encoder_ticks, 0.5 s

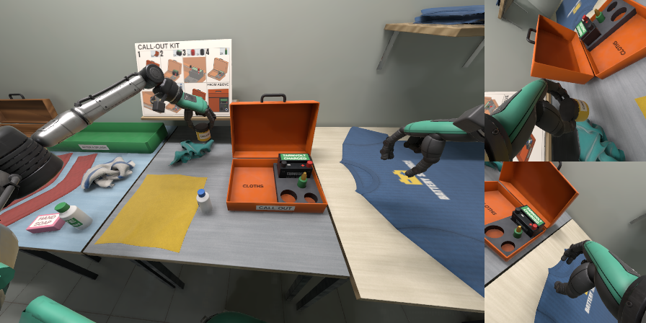R joints 78 68 -56 110 78 -70 15, 535 -249 999, 0 0 -100, 91 42 0, 47, tips 15 16 124, 24 77 125, 7 78 125, -10 41 66, -21 39 59. L joints 89 58 -70 72 102 -65 -58, 636 340 974, 24 12 -96, -47 88 0, 44, tips 15 -16 124, 24 -76 125, 6 -73 125, -10 -43 56, -22 -42 51. Torso joints 221. Base. Head 16 33. Camera 152 25 1278, 71 24 -66, 28 -96 -4
2934,2825,1406,3300,2938,1254,2218,47,15,16,124,24,77,125,7,78,125,-10,41,66,-21,39,59,3062,2710,1248,2866,3214,1307,1388,44,15,-16,124,24,-76,125,6,-73,125,-10,-43,56,-22,-42,51,221,0,0,2048,2234,2425

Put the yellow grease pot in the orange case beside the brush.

2935,2825,1407,3301,2938,1253,2219,46,15,16,124,24,77,125,7,78,125,-10,40,66,-21,39,59,3050,2781,1226,3204,3087,1378,1681,29,16,-38,120,23,-64,123,6,-64,122,-10,-43,56,-21,-42,51,220,0,0,2048,2234,2425
